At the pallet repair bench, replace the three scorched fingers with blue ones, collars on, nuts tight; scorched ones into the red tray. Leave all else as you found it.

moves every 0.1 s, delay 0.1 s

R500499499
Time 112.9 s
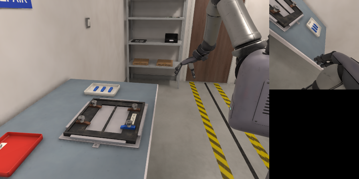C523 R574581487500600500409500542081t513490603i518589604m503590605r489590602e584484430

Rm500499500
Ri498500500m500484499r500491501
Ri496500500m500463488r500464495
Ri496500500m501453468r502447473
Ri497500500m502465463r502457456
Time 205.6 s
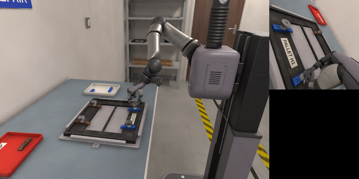C523 R504602442500600500403500476010t513523604i513554605m506538552r492536547e536517510

R500504499
R500502499500503500500
R500501499500509500500
R500501500500518500500
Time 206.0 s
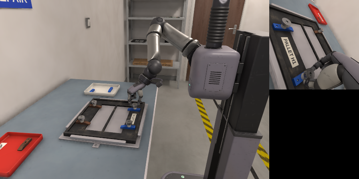C523 R504603442500600500403500477010t513523604i513554605m506538552r492536547e535517510

R500501499500529500500e486503479
R500501500500545500500
R500501500500559500500
R500500500501569500500
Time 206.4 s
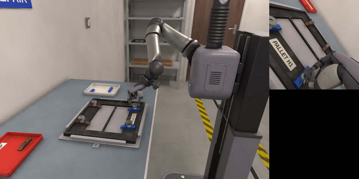C523 R504603442501600500401501511010t513523604i513554605m506538552r492536547e532518504

R501500499501573500500
R501500499501574500500i502485495
R501501499501575500500e482520464
R501501499501575500500
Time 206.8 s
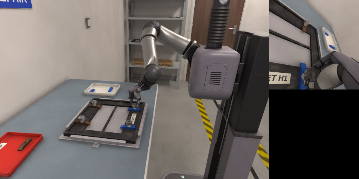C523 R504603442501600499437501578010t512523604i513554605m506538552r492536547e525520489

R501501499501575500500
R501501499501575500500e493513483
R501500499501575500500t505518494
R501500499501575500500
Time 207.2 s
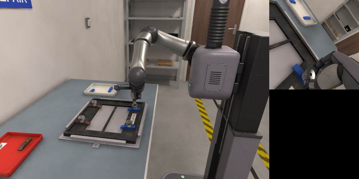C523 R504603442500600499503501600010t511523604i513554605m506538552r492536547e521526482

R500500499500575500500
R500500499500575500500
R500501499500575500500
R500501500500575499500
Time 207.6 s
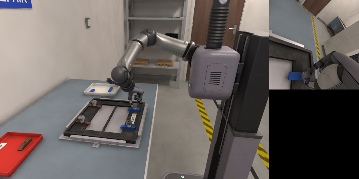C523 R505603441499600500581501558010t513524604i513555605m506538552r492536547e520530483

R500501500500575499500
R500500500500576499500e513503548
R500500500500576500500e518504554
R499500500499576500500e523506558
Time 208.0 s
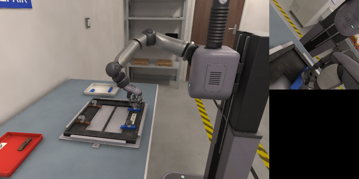C523 R505603441499600500598501481010t513524604i513555605m506538552r492536547e521531494

R500500500499575500500
R500500500499575500500
R500500500499572499500
R500500500499558499500
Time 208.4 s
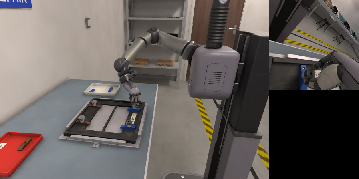C523 R504603441499600501553501415010t513524604i513555605m506538552r492536547e529531511

R500500500498541500500t502516495
R500500500499523500500
hold
hold
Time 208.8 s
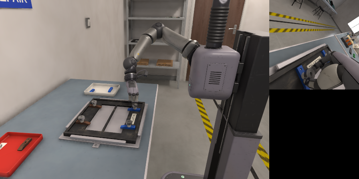C523 R504603441500600500512500401010t513524604i513555605m506538552r492536547e536525517

R500500499500502500500
hold
hold
hold
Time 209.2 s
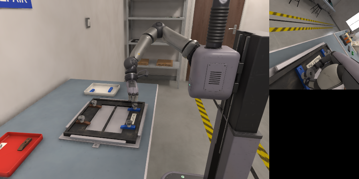C523 R504603441500600500509500400010t513524604i513555605m506538552r492536547e537524517

R500500499500498500500t501508498i501491498
R500501499500495500500t500501500i500499500
R500501500500491500500t500499500i500501500
R500501500500487500500t500497500i500503500
R500500499500476500500t500496500i500503500
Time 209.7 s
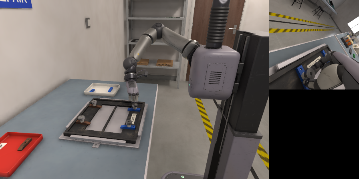C523 R504604441500600500515500401012t513522604i512557605m506538552r492536547e536525517

R501500499500465500500t500495500i500504500m500499502r500499502
R500499499500451501500m500499505r500499504
R500499499500440501500r500499505
R500499499500433500500m500500505r500499505
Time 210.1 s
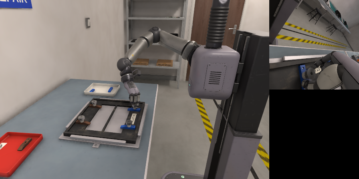C523 R504604442500600500552500415019t513518604i512561605m506537555r492535550e532530515

R501499498500430500500m500500505r500499504
R501499499500430499500m500500505r500499503
R501499499500430499500r500500502
R501499499501430500500
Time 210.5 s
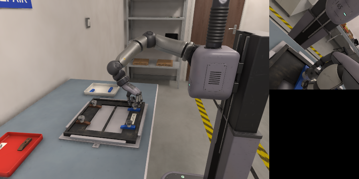C523 R504604442500600500596500474019t513517604i512562605m506537561r492534555e523535502

R501499499501429500500
R501498499501429500500
R501498499500429500500e497487467
R501498499500430500500e502478472
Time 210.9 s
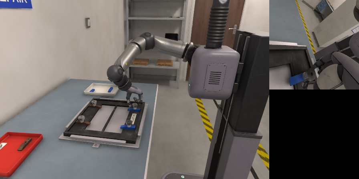C523 R504604442500600500587500549019t513517604i512562605m506537562r492534555e519535489

R501499500500430500500
R501499500501430500500
R501499500501429500500
R500499499501429500500
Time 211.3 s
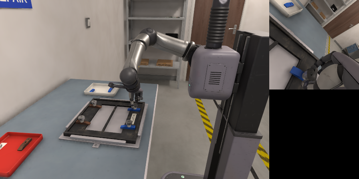C523 R504604442500600500528501596019t513517604i512562605m506537562r492534555e520529481

R501499499501429500500
R501499499500430500500
R501499500500430500500
R501499500500430500500
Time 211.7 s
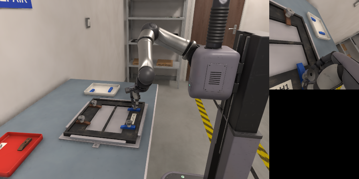C523 R504603441500600500453500588019t513517604i512562605m506537562r492534555e522523484

R501499499501430500500
R501499499501429500500
R501499499500429500500e525496554
R501499499500429500500
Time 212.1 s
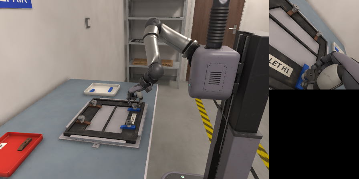C523 R504603441500600500405500530019t513517604i512562605m506537562r492534555e528518495

R501499500500432501500
R501499500500445501500
R501499499500461501500
R501499498500478501500e510501513
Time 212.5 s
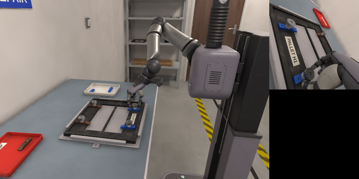C523 R504603442500600500407500462019t513517604i512562605m506537562r492534555e536517512

R500499498
hold
hold
hold
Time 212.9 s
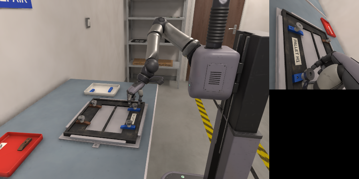C523 R504603442499600500413500450019t513517604i512562605m506537562r492534555e539518515

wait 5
R500500499500501500500t500504500i500494500
R500500499500503500500
R500500498500504500500t500504500i500494500
R501500499500505500500t500503501i501494500
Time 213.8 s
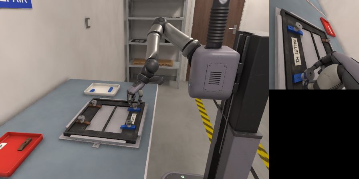C523 R504603441499600500413500451014t513520604i512557606m506537562r492534555e538518515

R501499499500507500500t500502500i501496499
R501499499500511500500t501507498i502491497m500500498r500500499
R501500499500520499500t501513496i502486495m500500497r500500497
R501500499500531499500t502514496i502485495
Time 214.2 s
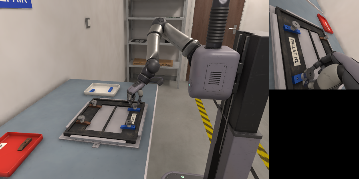C523 R504603442500600500409500459012t512521604i513555605m506537561r492534555e538518514

R501500499500546500500t502515496i502484495m500500497
R500499499500558500500r500500498e473502456
R500499499500566501500m500500497r500500498
R501499499501570501500t503515496r500500498
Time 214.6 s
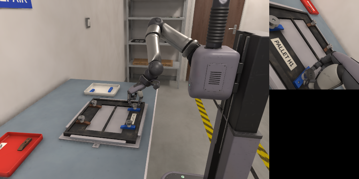C523 R504604441501600500400501508011t511522604i513554605m506537558r492534552e532518505

R501499499501571501500
R501499498501572500500t504516495i502486495m500500498r500500498
R501499498500572500500
R501499498500572500500
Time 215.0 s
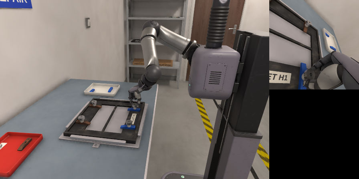C523 R504604442500600500435500576011t511522604i513554605m506537555r492534549e524521489

R501499499501572500500t505515496m500500498r500501498
R501499499501572500500e493513482
R500499499500572500500
R500499499500572500500
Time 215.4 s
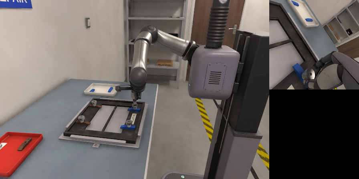C523 R505604442500600500508500600011t513523604i513555605m506537553r492535547e521526481

R500499499500572500500t503514496m500501499r500501499
R499499499500572500500
R499499499500572500500
R499499499500572500500
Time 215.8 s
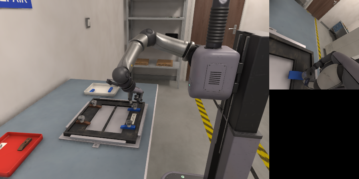C523 R505604441500600500576500565011t513523604i513555605m506538552r492536546e520530482

R499499500500572500500
R500499500500572500500
R500499500500572500500e515502549
R500499500500572500500e520505555
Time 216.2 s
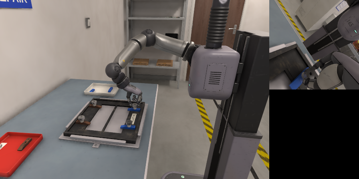C523 R505604441500600500600500492011t513523604i513555605m506538552r492536546e521532492

R500500500500573500500e525504556
R500499500500573500500
R500499500499572500500
R500499500499569500500
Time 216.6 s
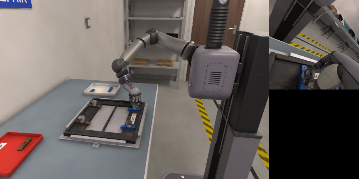C523 R504604441500600501564501423011t513523604i513555605m506538552r492536546e527532509

R500499500499556500500
R500499500499540500500
R500499499499522501500
hold
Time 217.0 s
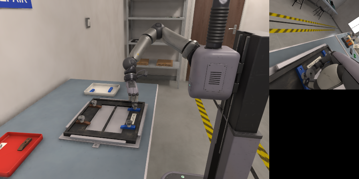C523 R504604441501600500510500401011t513523604i513555605m506538552r492536546e536525517

Rt501509498i501489497
Rt501504499i501494499
Rm500500501r500500501
Rt501505499
R501499500500499500500t500503499i500497499
R501499500500497500500t500501500i499500500m500500499r500500499
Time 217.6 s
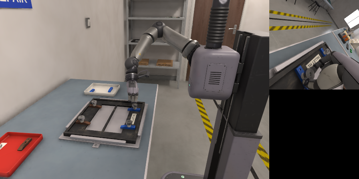C523 R504604441500600500505500400012t513522604i513555605m506538553r492536547e537523517

R501500500500494500500t500499500i500501500m500500499r500500499
R500500499500490500500t500497500i500502500
R500500499501482500500t500496500i500503500
R500500499501471500500t500496500i500503500
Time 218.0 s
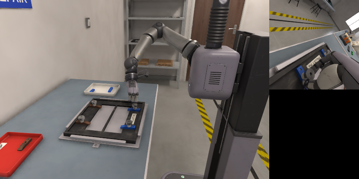C523 R504603441500600499510499401015t513520604i512557606m506538552r492536546e537525518

R501500499501457500500t500498500i500503500m500500502r500499501
R501500499500444500500m500499505r500499504
R501499499500435500500r500498507
R500499499499431500500m499500505r500499506
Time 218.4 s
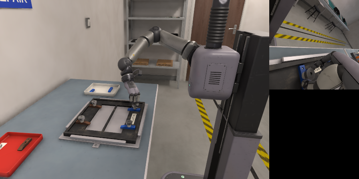C523 R504604442500600501548501413019t513517604i512561606m506538554r492535548e531531514

R500499499500429499500i500501500m499500505r500499505
R501499499500428499500
R501499499500428499500m500500502
R501499498500428500500m500500502
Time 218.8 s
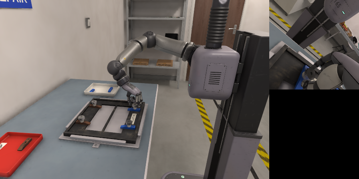C523 R504604442500600500596500471020t513517604i512562606m505537560r492533555e522536501

R501499499501428500500
R501499499501428500500
R501498499501428500500e499481467
R501499499500428500500
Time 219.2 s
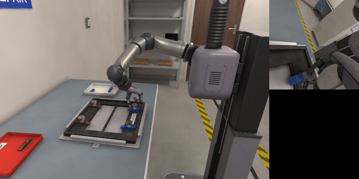C523 R504604441500600500588500547020t513517604i512562606m505537562r492533555e519535488

R501499500501428500500
R501500500501428500500
R500499500501428500500
R500499499500428500500
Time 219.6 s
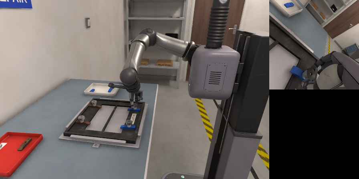C523 R504604441500600500528500596020t513517604i512562606m505537562r492533555e520529481

R501499499500428500500
R501499499500429500500
R501499500501428500500
R501499499501428500500
